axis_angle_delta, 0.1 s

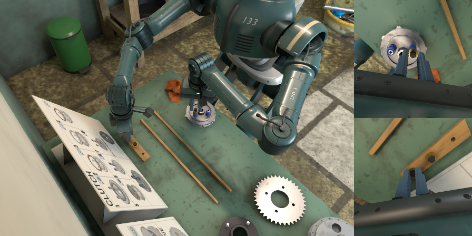R 570 -25 29, 1 0 -100, 49 87 0, 11. L 330 62 69, 2 -1 -100, 67 -74 2, 19. Base. Camera 788 506 889, -37 -45 -81, -77 64 0

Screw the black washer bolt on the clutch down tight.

right position: 0.0 0.0 -0.3; rotation: 0.00 0.91 -0.42 0.1; gripper: 0.0
left position: 0.0 0.0 0.0; rotation: 0.13 0.18 0.98 1.0
base: 0.0 0.0 0.0
